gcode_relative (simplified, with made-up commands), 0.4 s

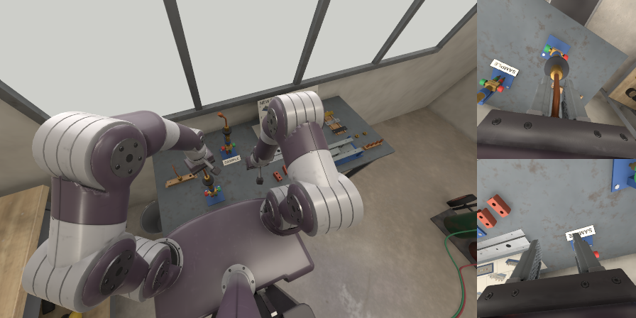R 328 -226 1018, 29 -4 -96, 14 99 0, 51. L 325 2 1118, 0 0 -100, -30 95 1, 22. Base. Camera 5 -24 1728, 47 -18 -86, -36 -93 0

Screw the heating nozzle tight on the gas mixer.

T2 G91 G1 X-0.6 Y-4.1 Z-0.2 A-0.6 B0.3 C-48.0 S0.0
